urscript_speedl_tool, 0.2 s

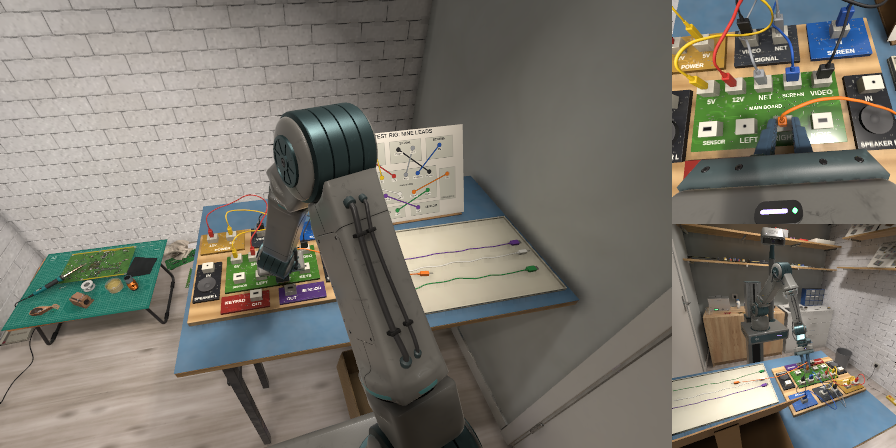R -145 684 564, -11 82 56, 98 0 20, 21. Base. Head -16 43. Camera 1550, 0 68 73, 100 0 0

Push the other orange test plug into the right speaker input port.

speedl(in_tool([0.018, 0.001, -0.060, -0.03, -0.05, -0.02]), a=5)
rq_move(207)
set_base([0.000, 0.000, 0.00])
set_head([0.00, 0.00])
